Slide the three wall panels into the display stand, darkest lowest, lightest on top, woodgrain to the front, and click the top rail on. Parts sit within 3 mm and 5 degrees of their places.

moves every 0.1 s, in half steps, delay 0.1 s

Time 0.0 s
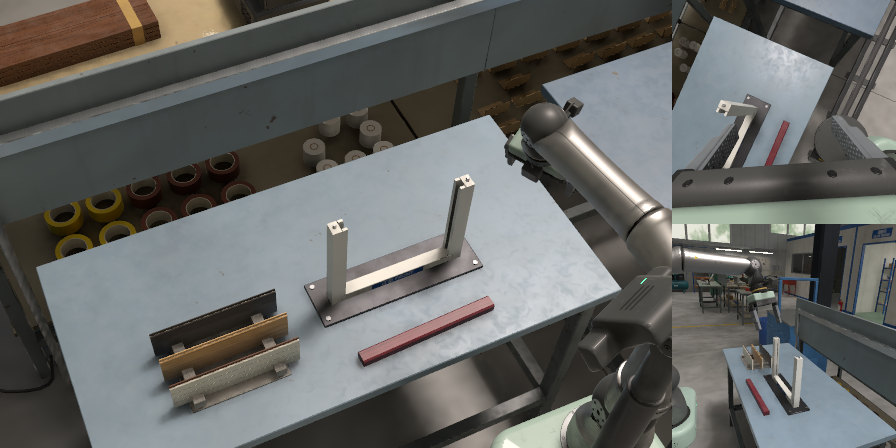C553 R604833524519592533580505441110e636783425

hold
B500505500
B499518500
B499534500
B499543500
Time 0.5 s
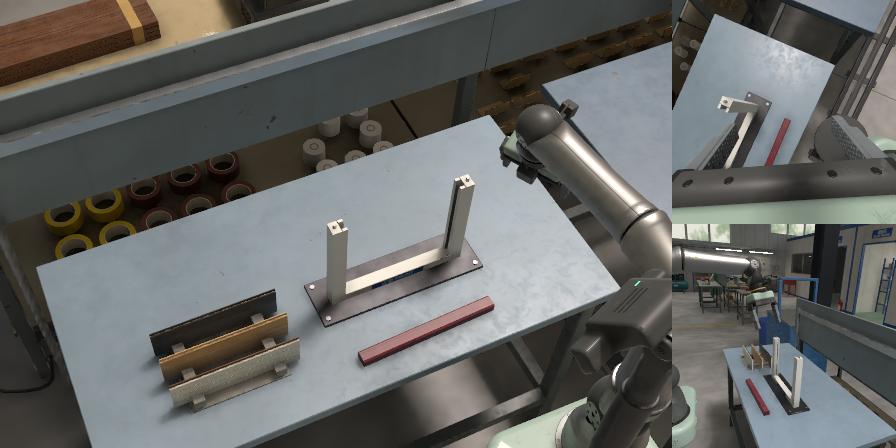C553 R597833521519592533580505441110e629783422

B498543500
B499533500
B500517500
hold
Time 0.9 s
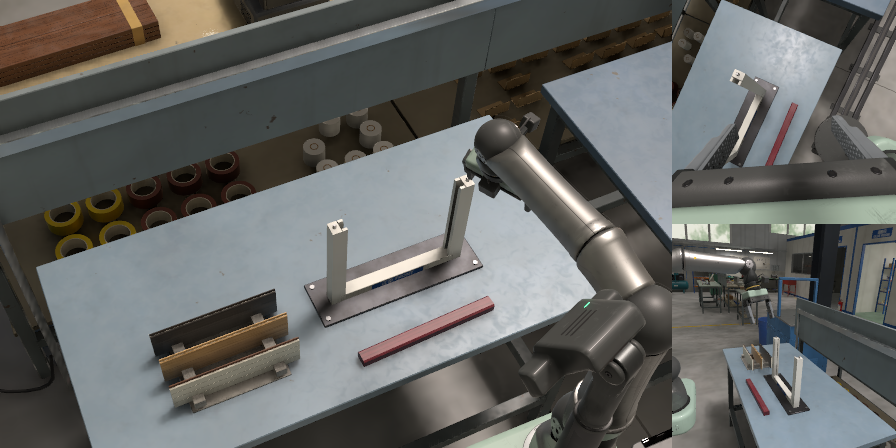C553 R583833515519592533580505441110e616783416

hold
hold
hold
hold
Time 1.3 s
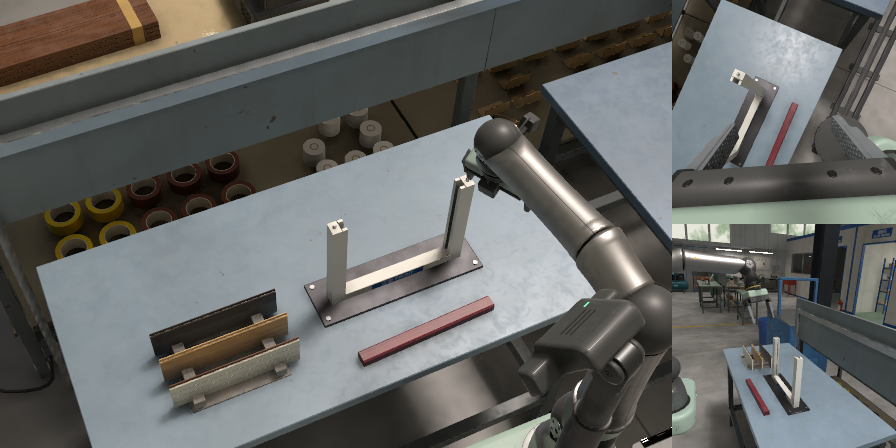C553 R584833515519592533580505441110e616783417

R491496527508498499460
R480490553515494497460
R473486568521492496460
R468484575525490497475
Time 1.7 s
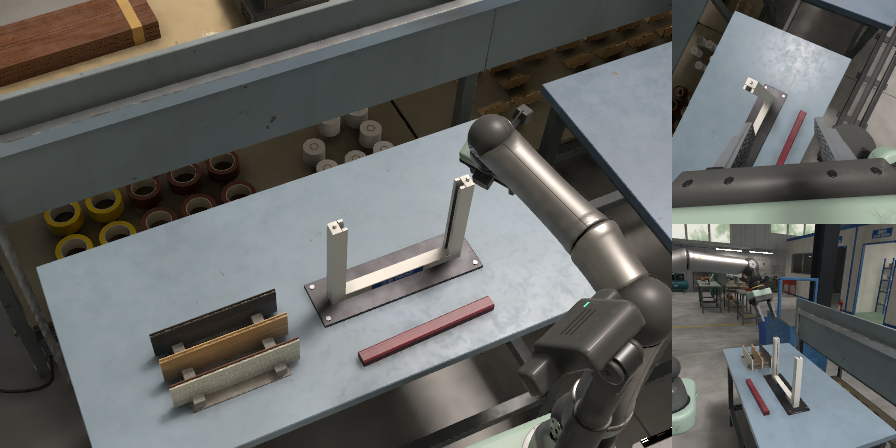C553 R579830527519587546583510446055e615783422

R459480585528486497500
R450478594531484497500
R442476592531482497500
R436474589532480498500
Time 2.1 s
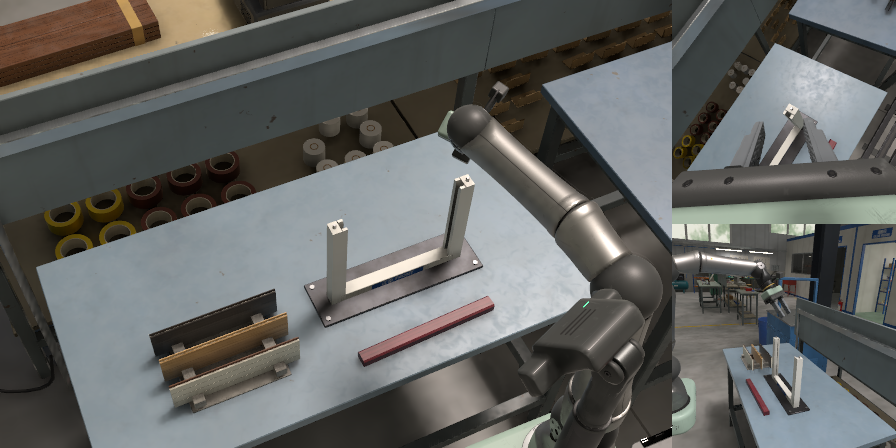C553 R567825547514574566590519460045e611784432

R428476586532480498500
R422476581531478499500
R415478573528476500500
R412478565528474500500
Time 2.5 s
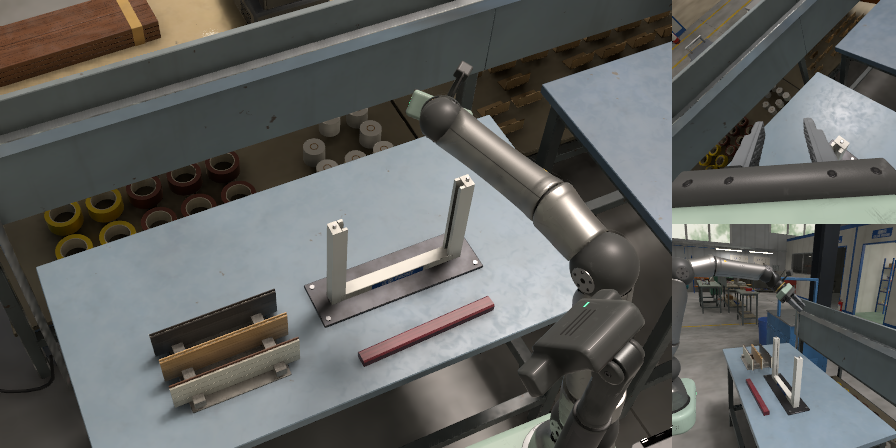C553 R552821562504560580594524477045e605787444

R404480559528472500500
R399484552528472500500
R396488542526470500500
R393490534523468500500
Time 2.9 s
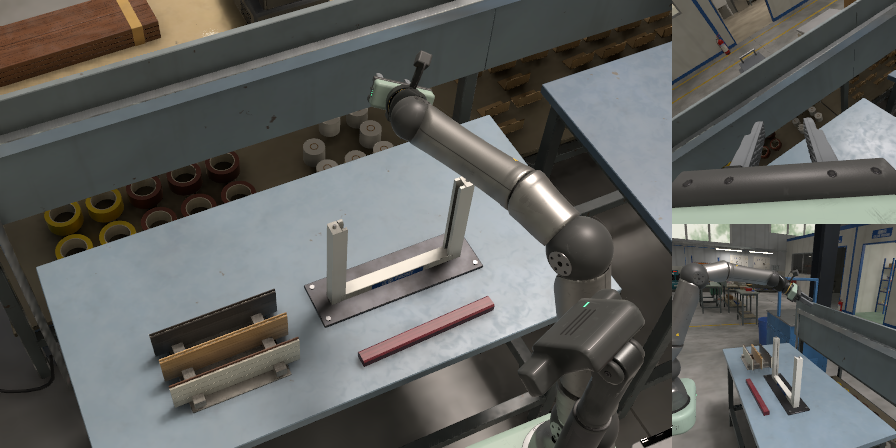C553 R530818574486543589597526503045e598791454

R391494527523468500500
R390498519521468499500
R388502508520468498500
R386508501518466499500
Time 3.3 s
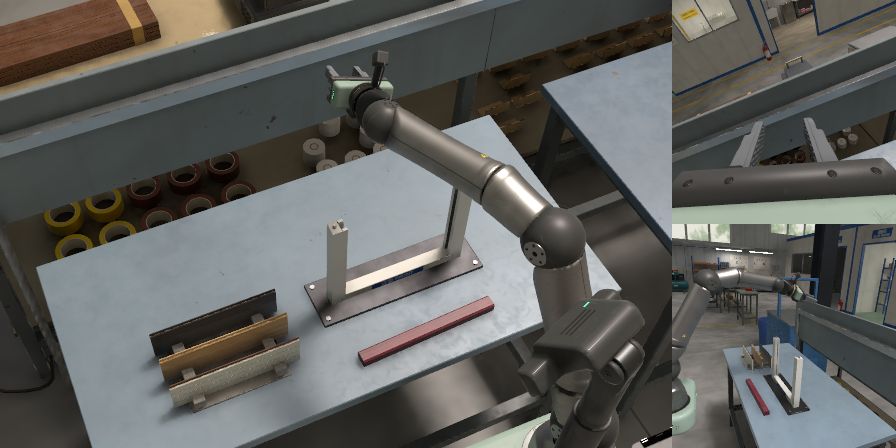C553 R505817578464530589593522530045e590796462

R387514494517464498500
R391516489515464497500
R393522480514466498500
R395530474513466497500e463532524
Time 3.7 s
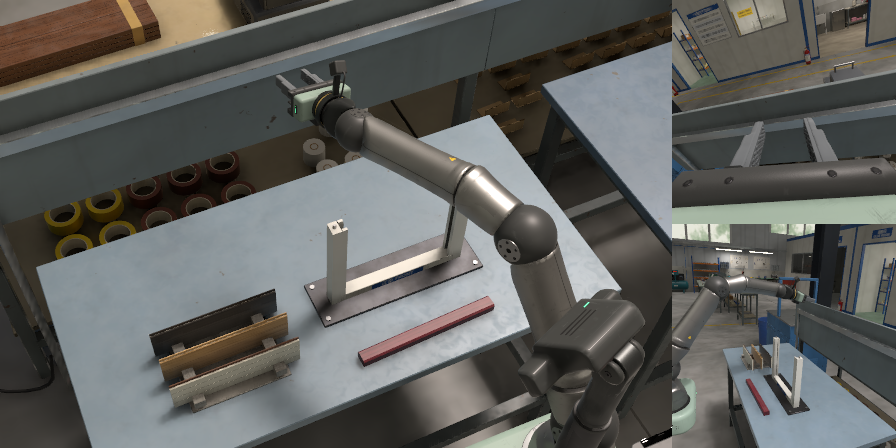C553 R481821575443521579582516555045e581803467

R397534466509464495500e466534526
R404536463509466495500e464536522
R407540456508466493500
R411548451506466492500e455534508
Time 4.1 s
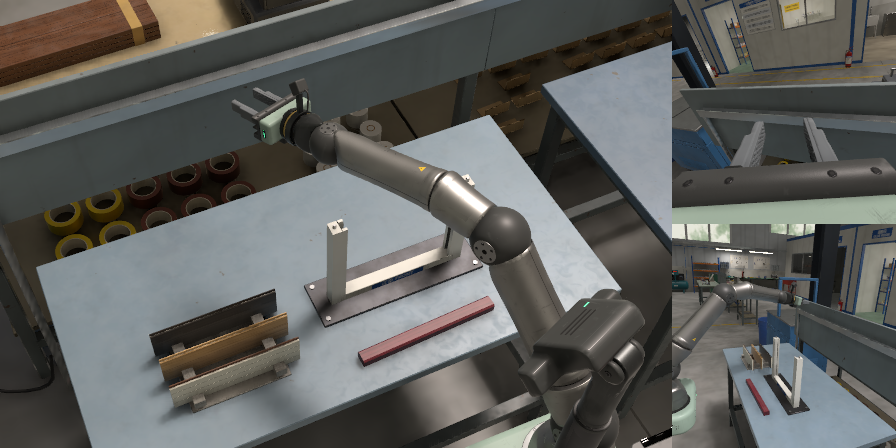C553 R459830566424519563565508576045e572811472

R418552449506466492500e457534506
R421554444506466489500e459538506
R428560442504468488500e461538507
R434564439503468490500e462538506
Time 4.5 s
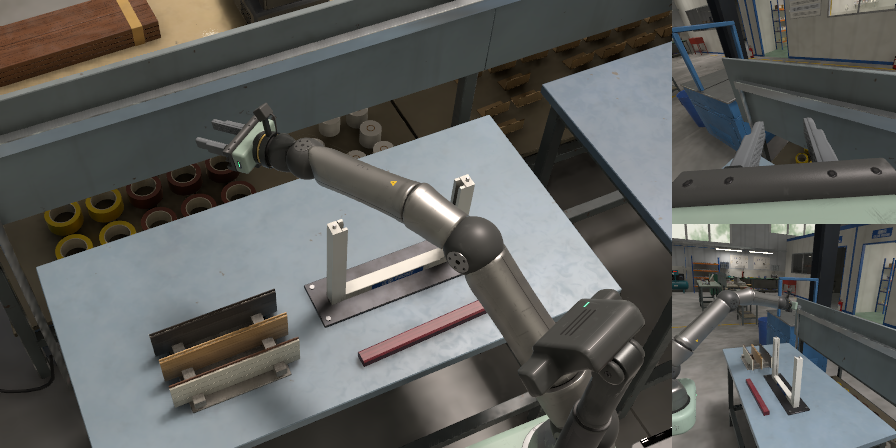C553 R441843554413524543544500590045e563819473

R438566437502468488500e463538504
R443572436503470487500e463538501
R451574433501470486500e464538500
R457576432501470486500
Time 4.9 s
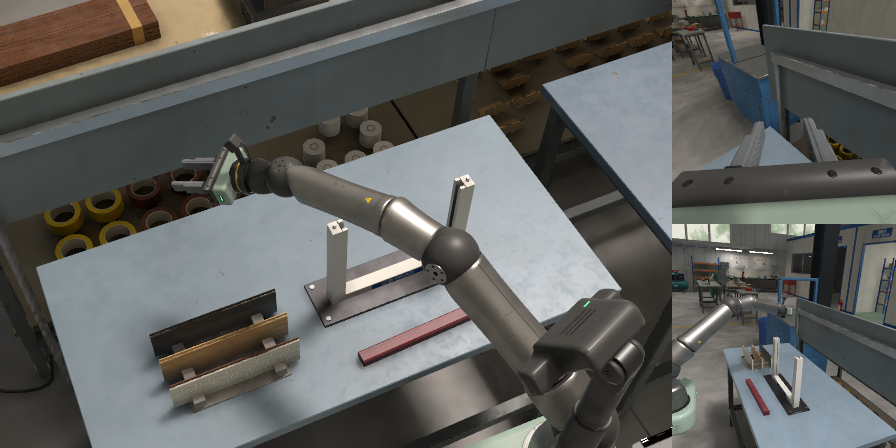C553 R428861537408534519518495598045e555827473

R464580433501470483500
R468582431501470483500
R473584432499472482500
R480586432501474480500
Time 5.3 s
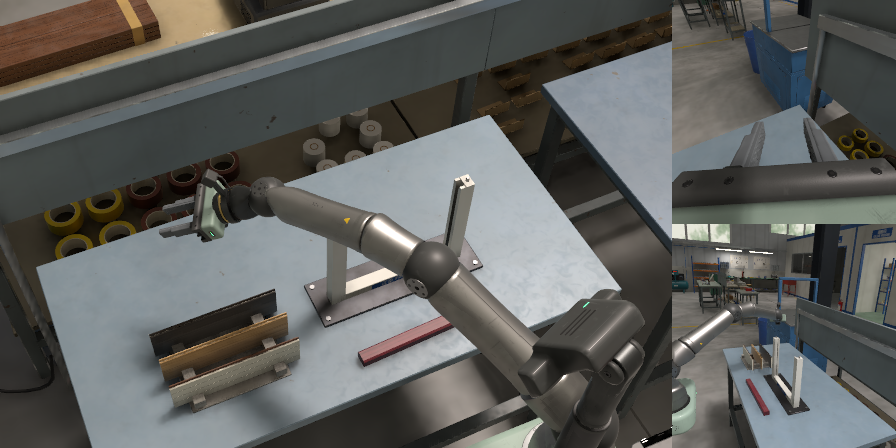C553 R421879522411546499495493600045e547837472

R487586433501474480500
R493586433499474479500
R499592435499474476500
R502588437500474477500
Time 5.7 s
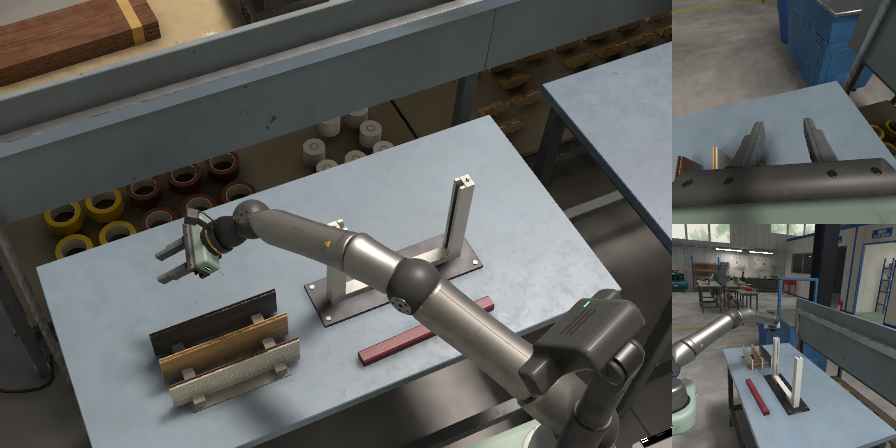C553 R420897508421559484477495597045e541846469

R507576449501478480500
R510562459501484483500
R510552465500486484500
R509546469501488486500
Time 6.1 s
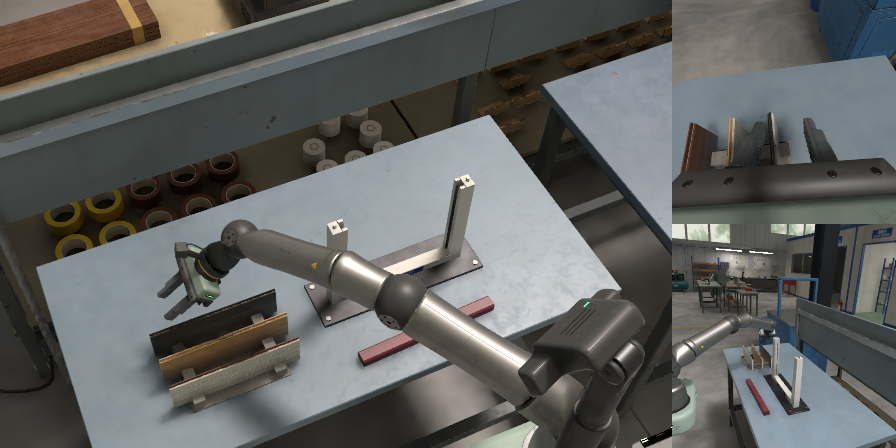C553 R422912498433569474463499593045e537854467

R507530482
R501508493500498497500
hold
hold
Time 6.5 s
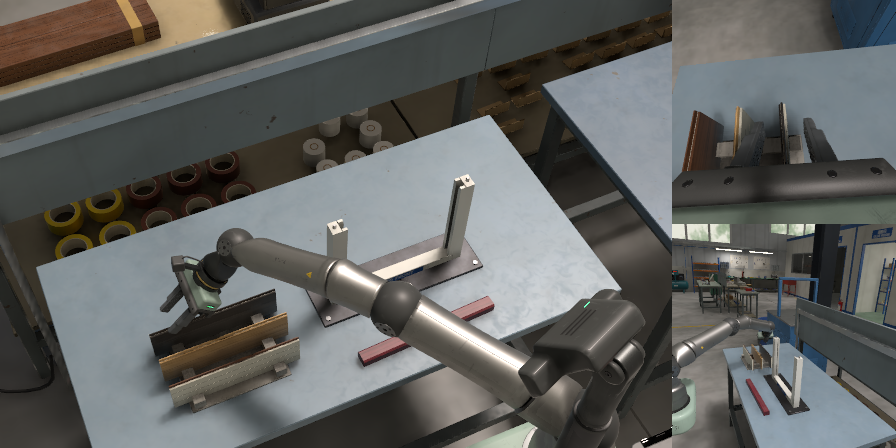C553 R422916496437572472460500592045e536856466

R501512498
R501528498
R501542498
R501546498
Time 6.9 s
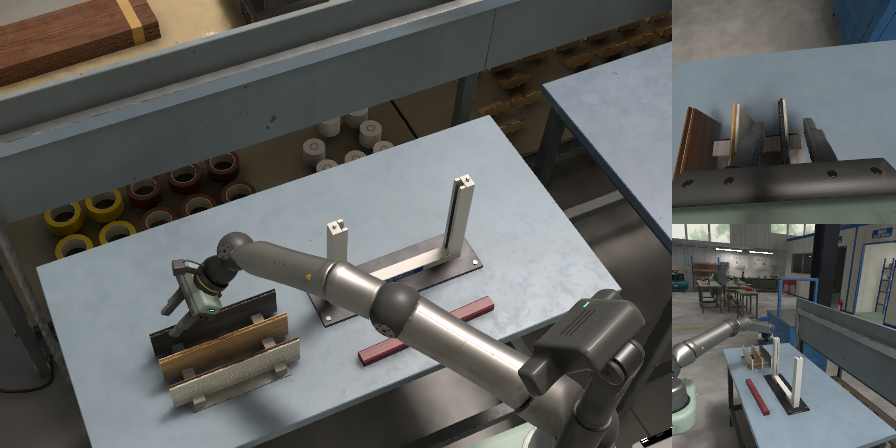C553 R423921496436572472460500592045e535858466

R500538500
R500526500
R500514500500498500500
hold
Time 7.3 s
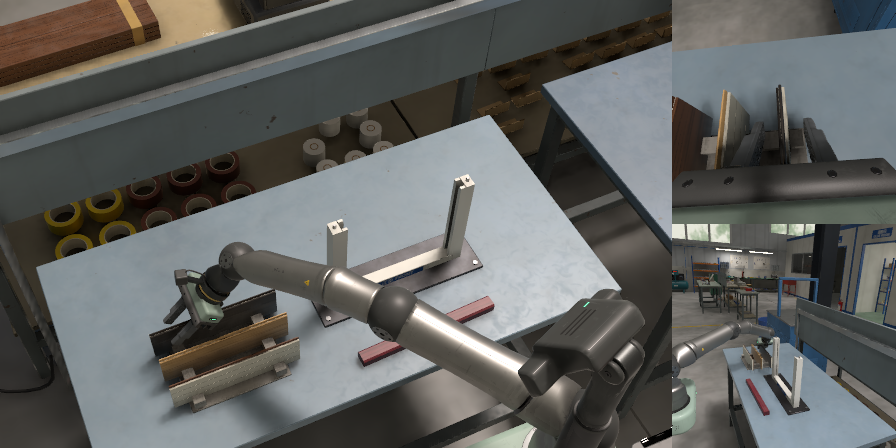C553 R423927496437572472459500591045e535862467

hold
R500500500500500500460
R500500500500500500460
R500500500500500500473
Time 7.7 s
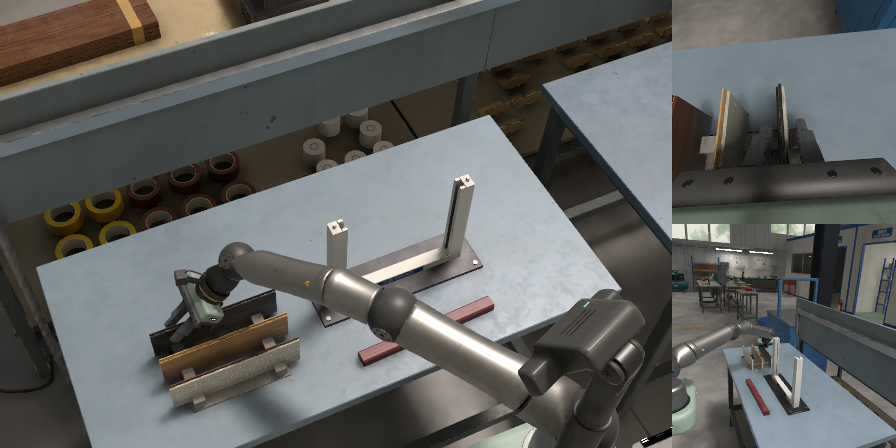C553 R423927496437572472459500591010e535862467

hold
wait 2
R500478500
R502452501
R506426502
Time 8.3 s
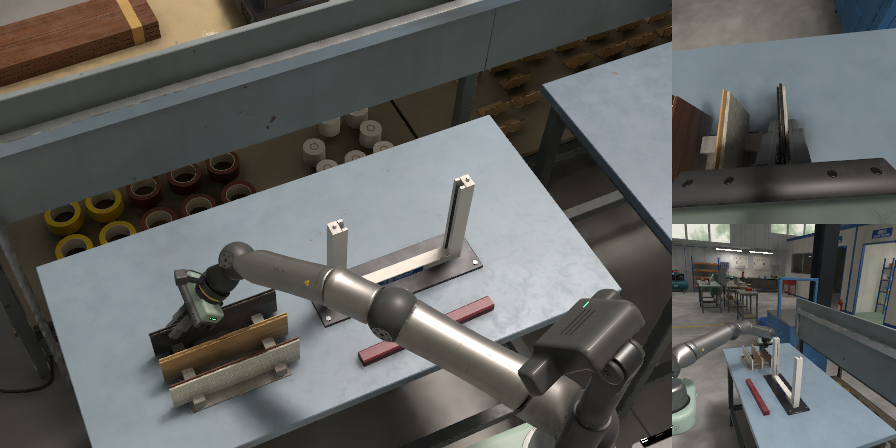C553 R423922496436572472459500591010e535859467

R509414502e517446498
R517402504
R525398510
R528396510
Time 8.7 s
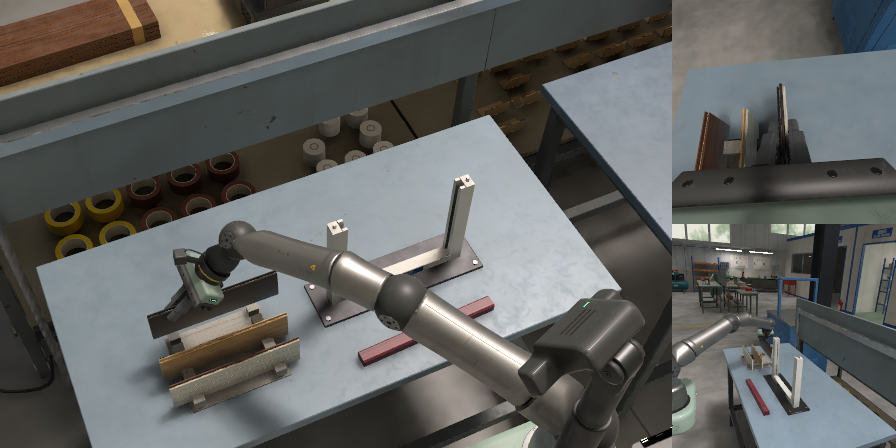C553 R426901497436572472459500591010e539845466

R528396510
R531398512
R534398512
R540400514
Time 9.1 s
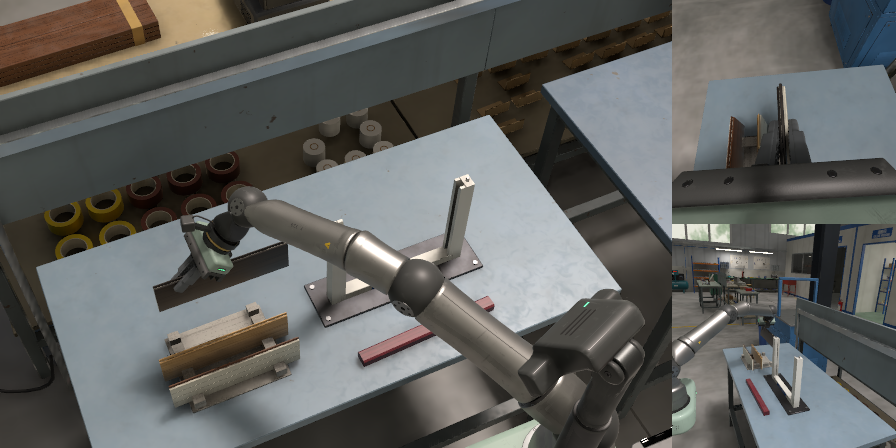C553 R432881499436572472459500591010e545833465

R546404516
R555412521
R564418523
R576430527
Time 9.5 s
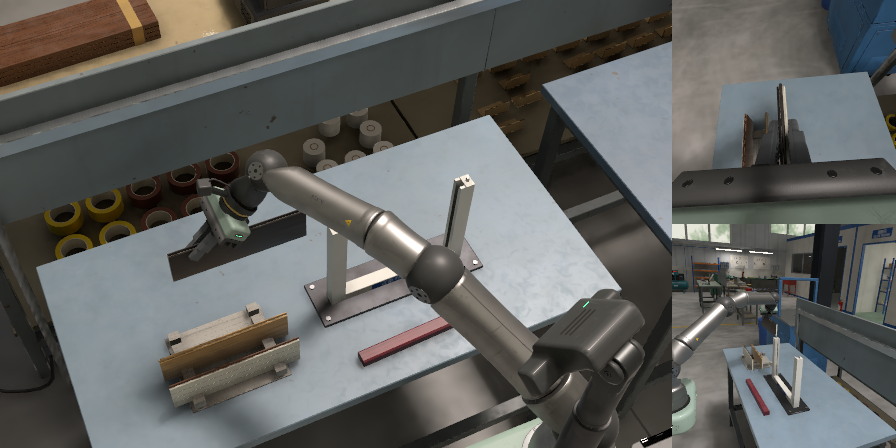C553 R445858504436572472460500591010e553822464

R584444529
R592458533
R596470534
R599482536
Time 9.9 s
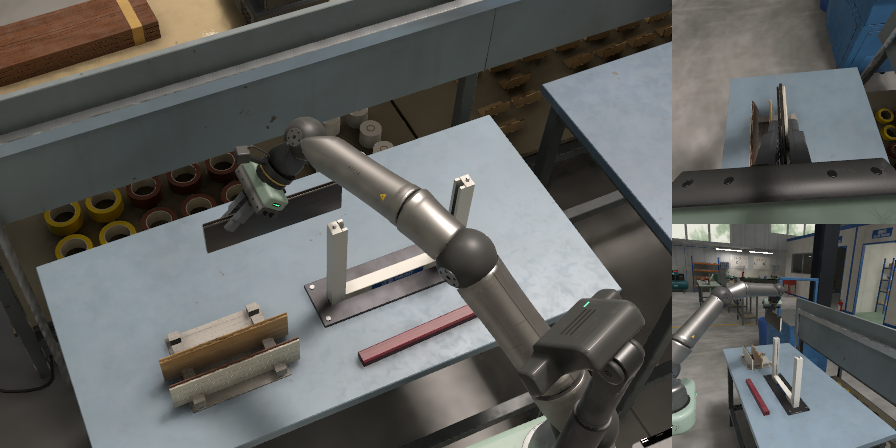C553 R463849511436571472460500591010e566810464

R599492536
R599500536
R602506536e554472503
R602514536
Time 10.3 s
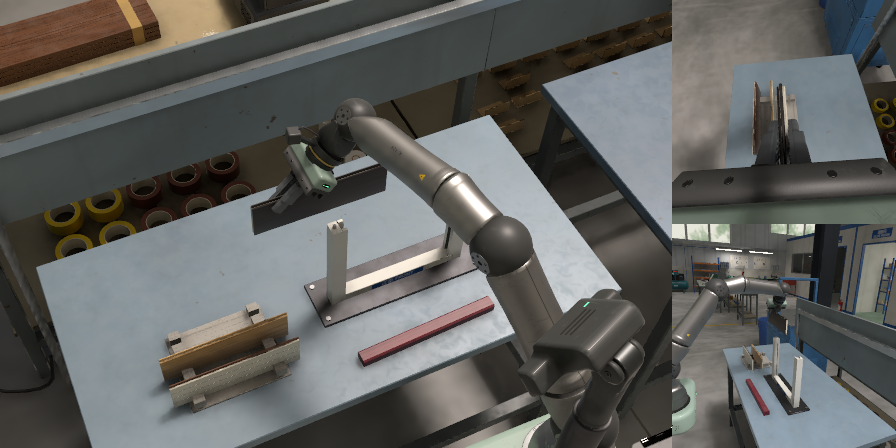C553 R488848520436571472459500591010e579802463

R599520536
R596522537
R593522534
R580522528
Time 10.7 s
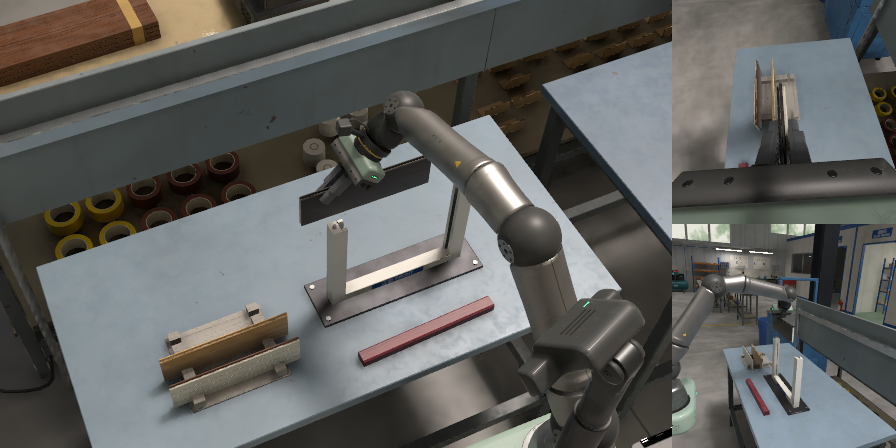C553 R507852527436572472459500591010e587799465

R561522520
R543522517
R531520512
R516512505
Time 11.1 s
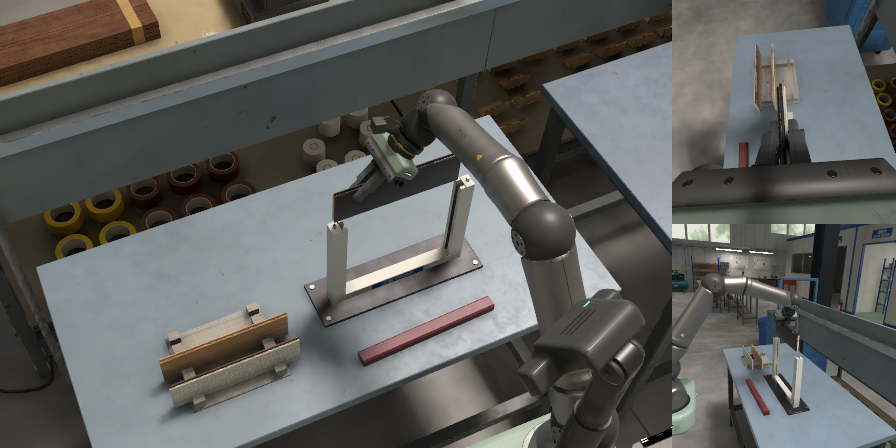C553 R520857532436572472459500591010e591799466

hold
R500498500
hold
hold
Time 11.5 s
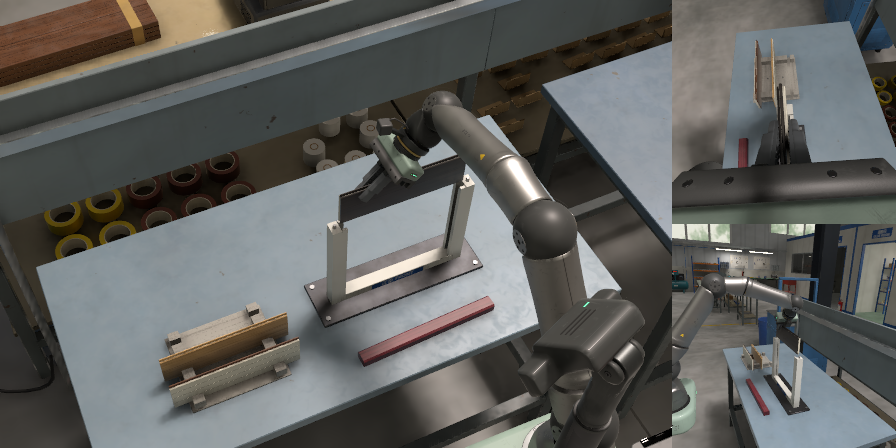C553 R521858532436572471459500591010e591799466

hold
R503512500
R503524500503500500500
R500526500
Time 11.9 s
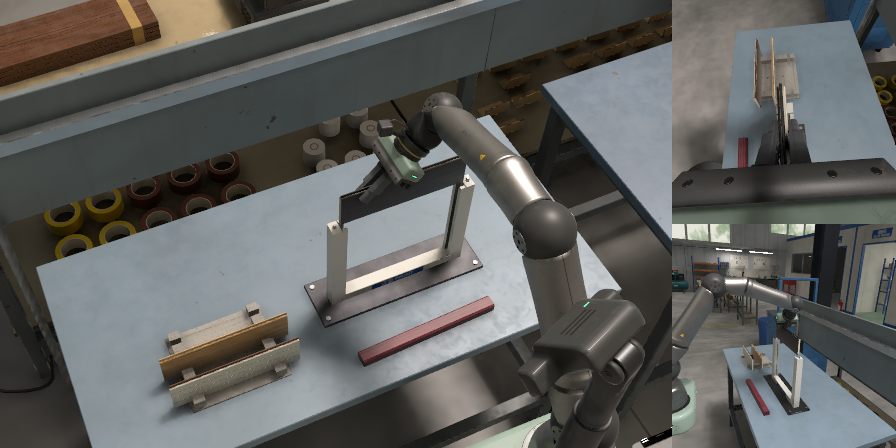C553 R521861532436572472459499591010e591799466

R500526500
R500534500
R500544500
R500560500
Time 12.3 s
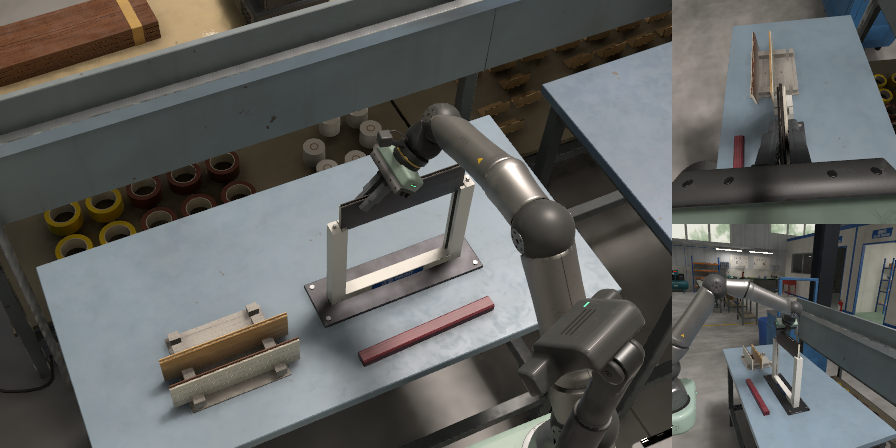C553 R521870532436572472459499591010e590800468

R500574500
R500582500
R501582498
R501582498
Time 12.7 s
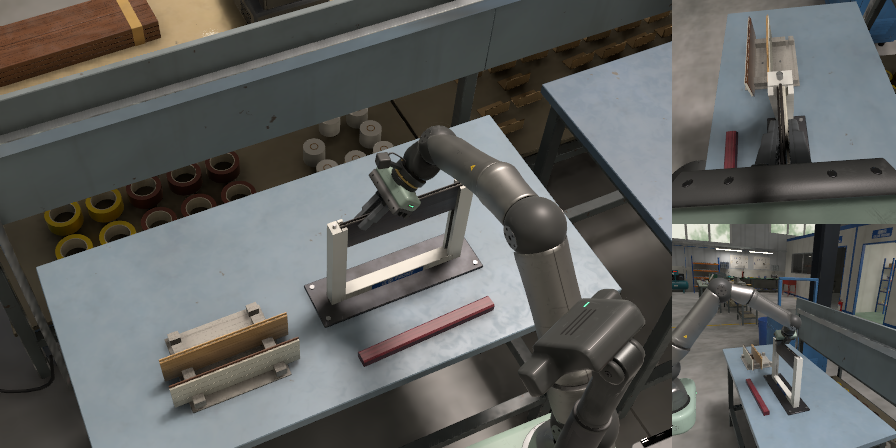C553 R521886532436572472459499591010e588804473

R500582500
R500584500
R500582500
R500580500
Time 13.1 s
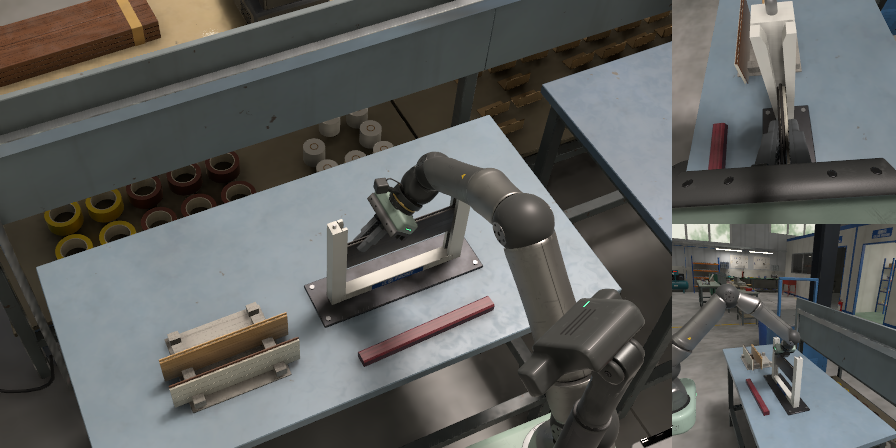C553 R521905532436572472459499591010e585810480

R500576500
R502562501
R501546498
R501532498
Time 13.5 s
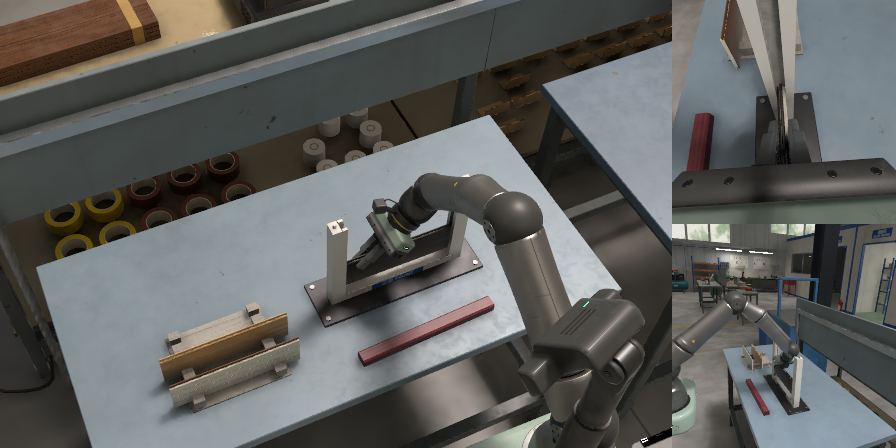C553 R521920532436572472459499591010e583816485

R500522500
R500512500
hold
hold
R500502500500500500516
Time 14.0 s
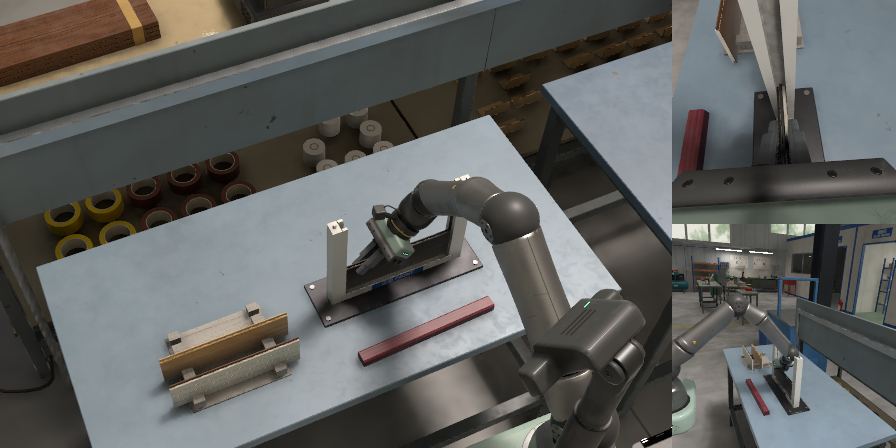C553 R521921532436572472459499591010e582818486

R502500501
R500498500
R500492500
R500478500
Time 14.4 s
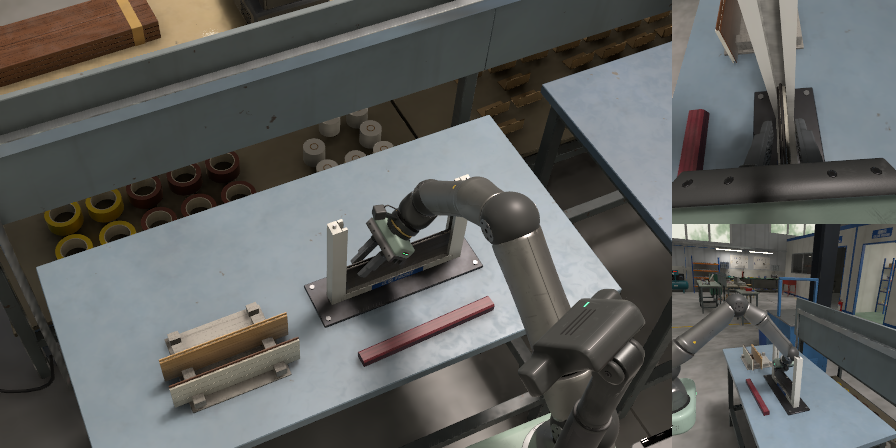C553 R521921532436572472459499591026e582818486

R502460501500500500519
R500434500
R498412499
R500400500
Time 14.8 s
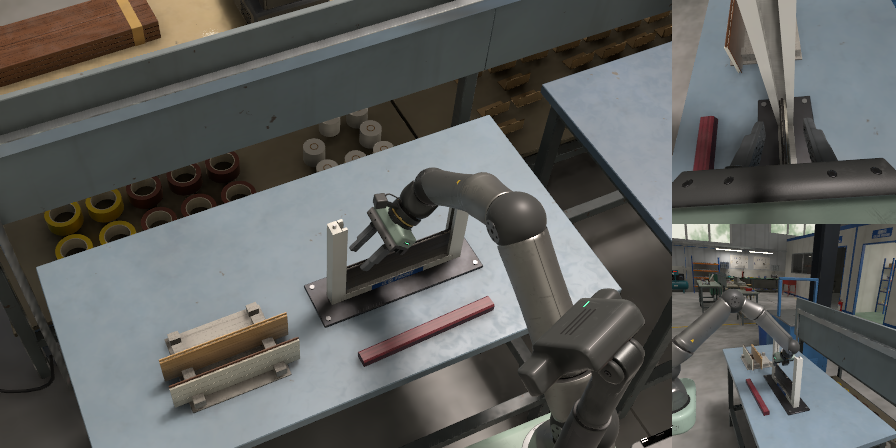C553 R521907532436572472459499591045e585811480

R500394500
R498392499
R492392494
R481396485
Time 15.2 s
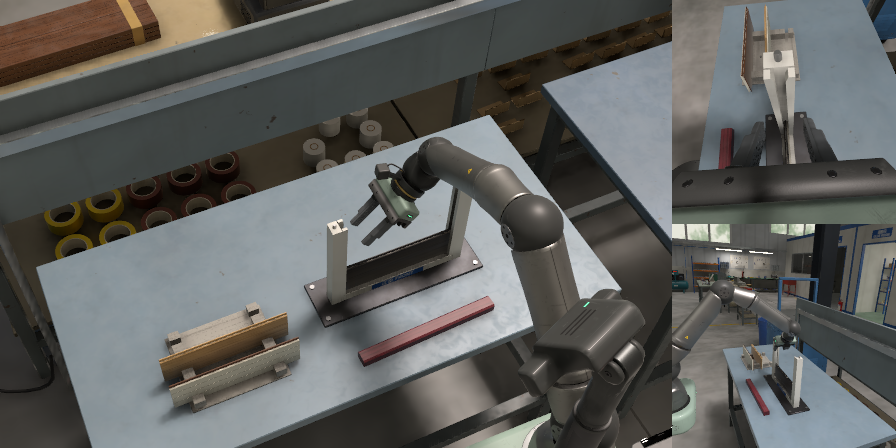C553 R520880531436572472460499591045e588803472

R469404475
R447426460
R430452446
R421484439
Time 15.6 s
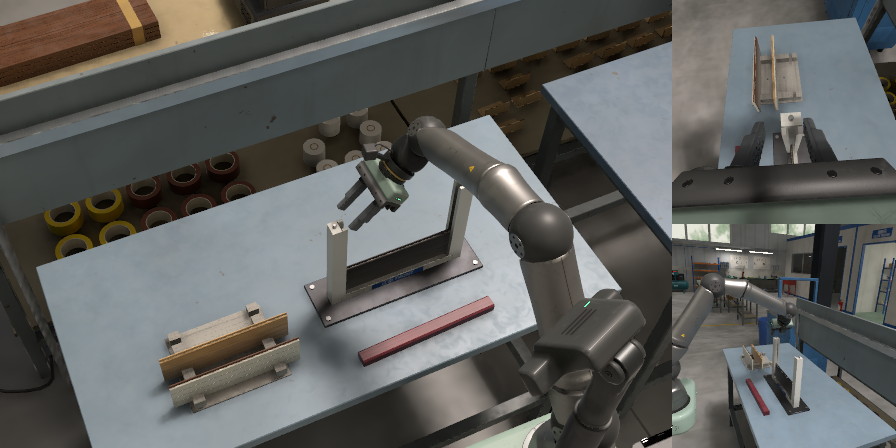C553 R508865521436572472459499591045e588798463

R418508436
R418526436
R418536436
R421542439
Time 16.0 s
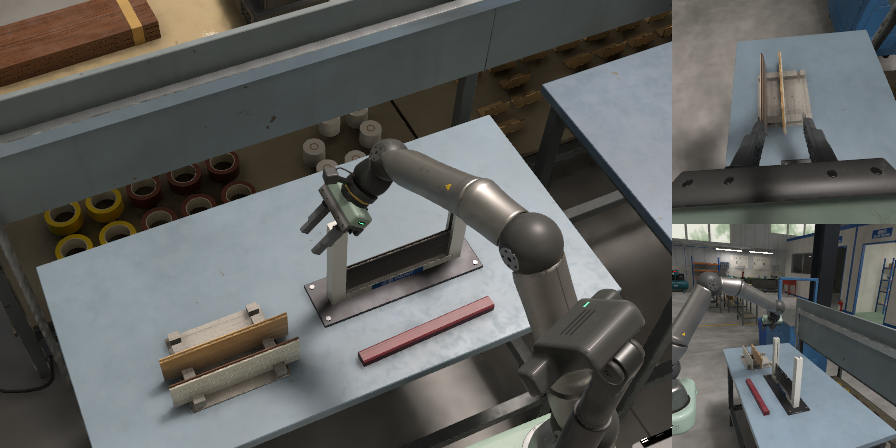C553 R491871509436572472459499591045e582798459

R422546440
R427550441499500502500
R427554441e455520492
R427556444
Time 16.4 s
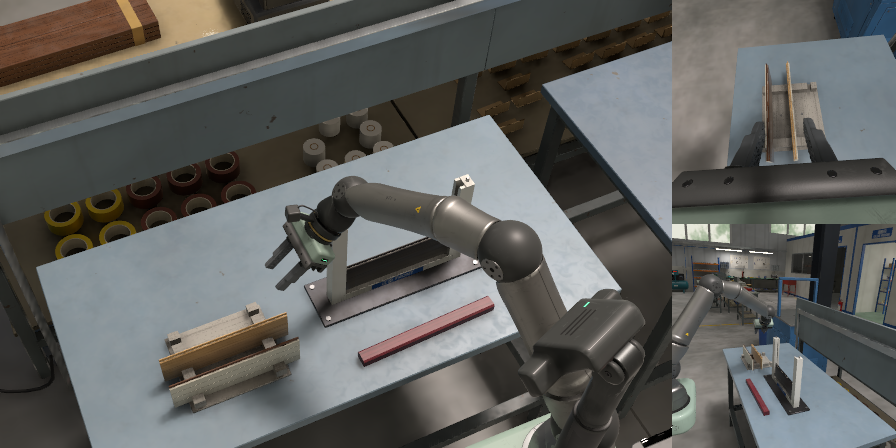C553 R475882495436571471459500591045e573802457

R429560445
R432564448
R435564447
R435566447
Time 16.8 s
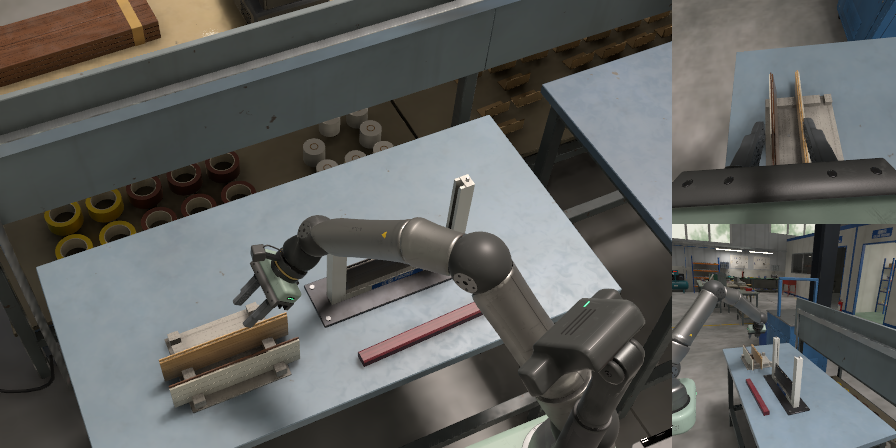C553 R457898481436571471459500591045e562809457

R433566449
R433566449
R438564450
R450550463
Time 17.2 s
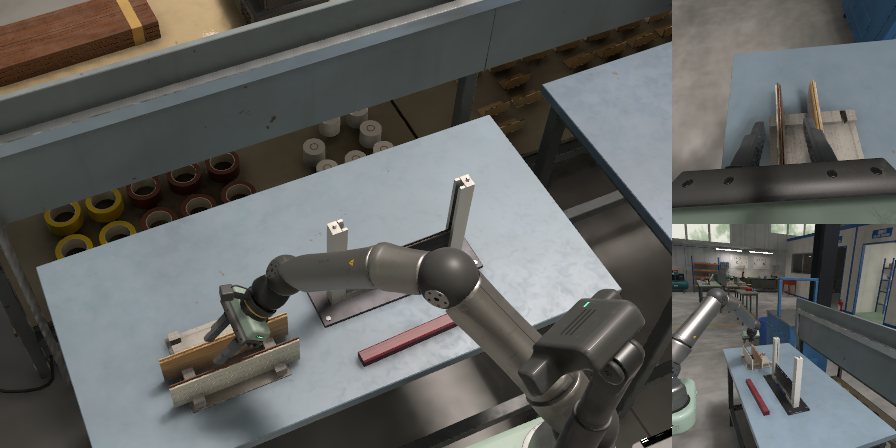C553 R444911471436571471459500591045e550819456

R466532475
R484516487
hold
hold
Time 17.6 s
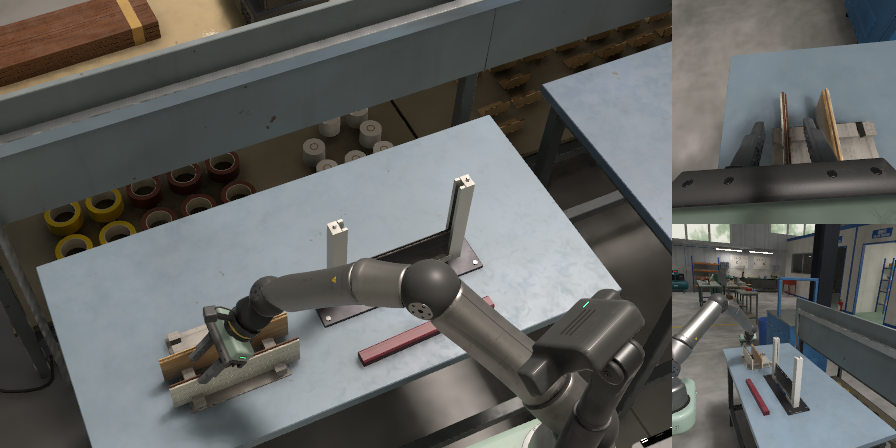C553 R440916468436571471459500591045e547823455

hold
hold
R500512500
R500528500499502502500
R500542500
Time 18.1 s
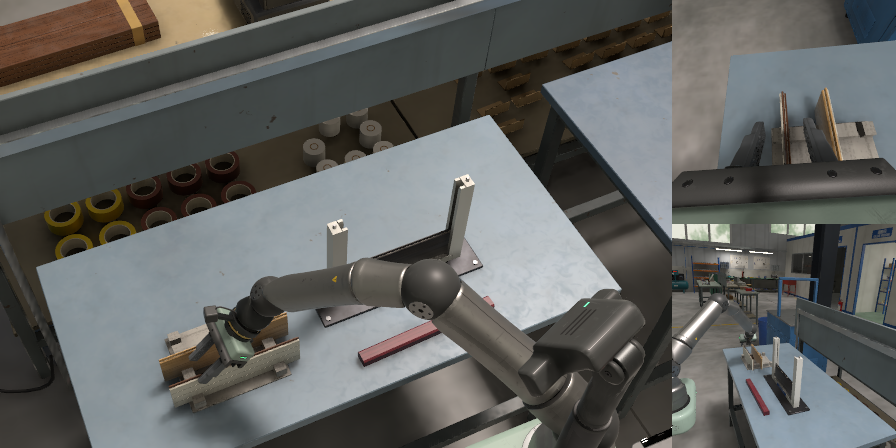C553 R440917468436571472459500591045e546825456

R500546500
R498538499
R500528500
R500514500
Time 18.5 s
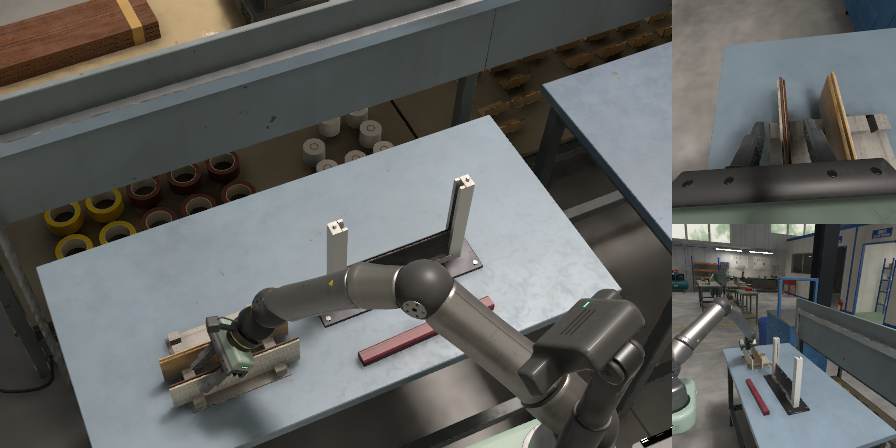C553 R440927468435571472460500592045e544829459

R500504500
hold
R500500500500500500460
R500500500500500500460
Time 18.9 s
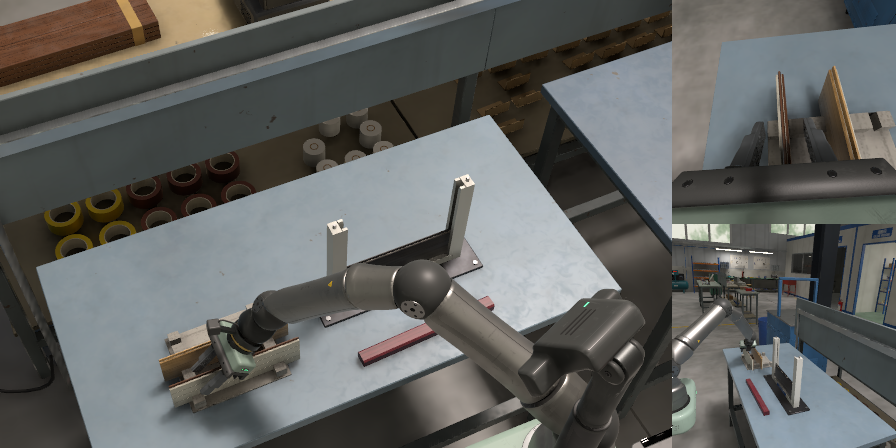C553 R440927468435571472460500592042e544830459

R500500500500500500473
hold
hold
hold
R500478500
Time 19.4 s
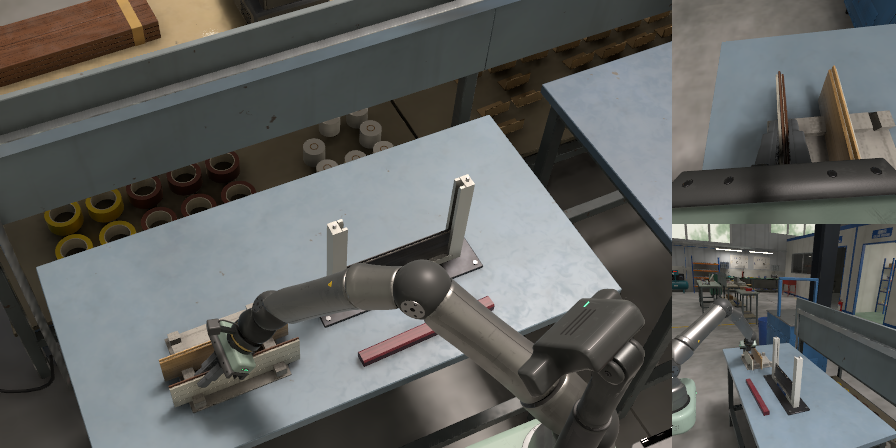C553 R440927468435571472460500592010e544830459

R500454500
R500430500
R498416506501502498500
R487408528503512505500
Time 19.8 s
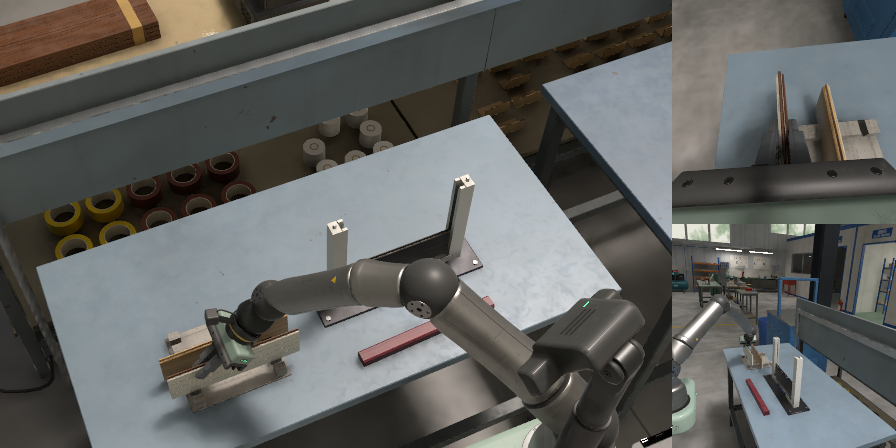C553 R439913468435571472461500592010e547822455

R476408558506522512500
R474414584507530516500
R473420597508538519500
R480424602509542520500
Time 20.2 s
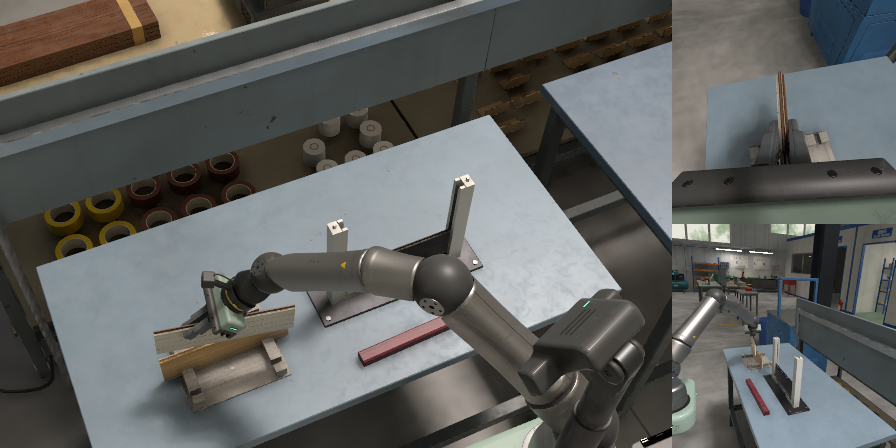C553 R434894485423563492483492598010e552817454

R489428606509542520500
R497428608508542519500
R507430609507544516500
R517432606507544516500
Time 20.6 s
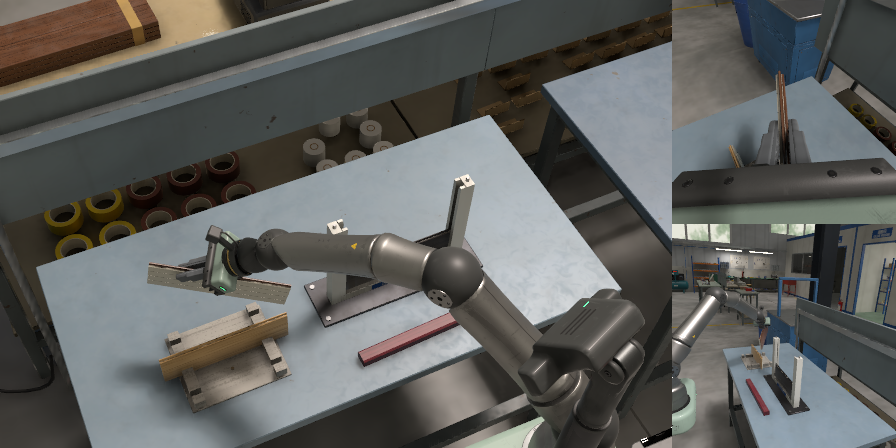C553 R433878509417551522517486598010e555814455

R527434607507544516500
R537434607505544517500
R545434600503544515500
R556438596502546514500e510490498
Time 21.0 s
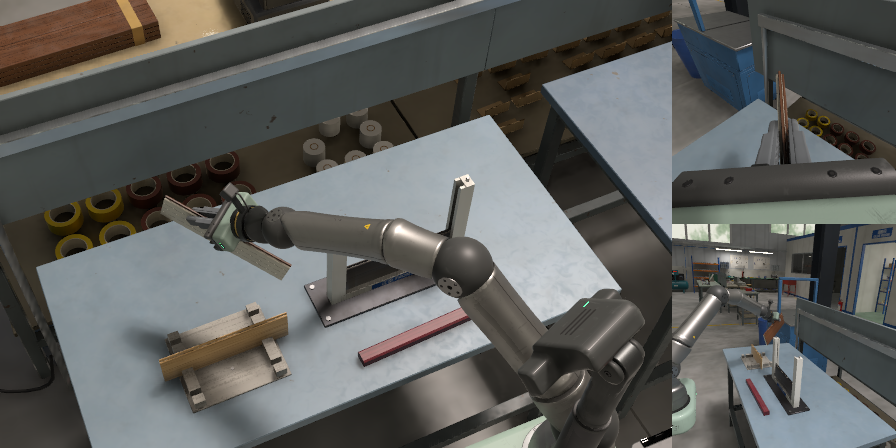C553 R442862535425539554554488583010e560812460

R563442594500546513500
R572444589500546513500
R582446586498548512500
R588450576497550510500
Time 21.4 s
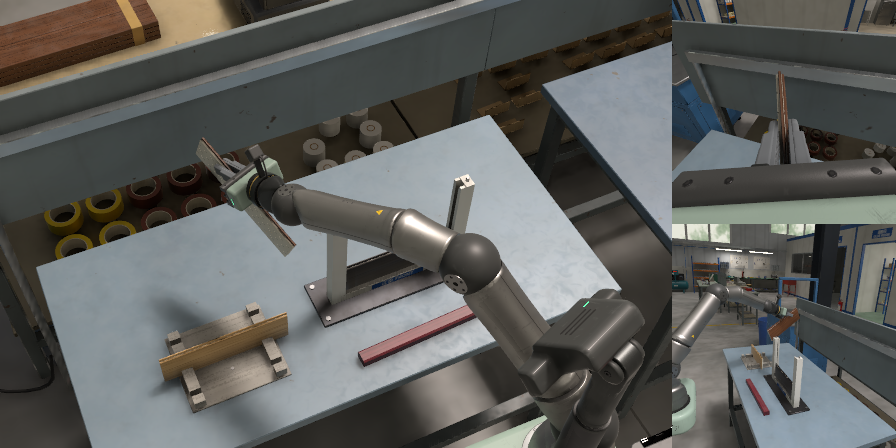C553 R459849555446533577581495558010e562810459

R597456571495550509500
R605460564494550511500
R610462555492550509500
R614468543490552510500
